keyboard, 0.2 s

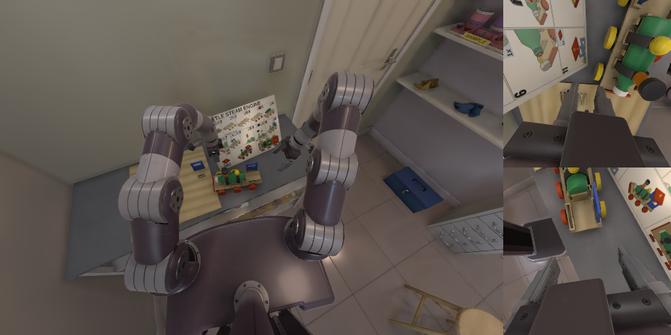R 125 668 448, -48 87 -8, -17 -1 99, 94. L -178 693 482, 0 100 0, 26 0 -97, 27. Base. Camera 837, 0 85 52, 100 0 0

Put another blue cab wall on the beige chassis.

L> a45 w4 k1 q2
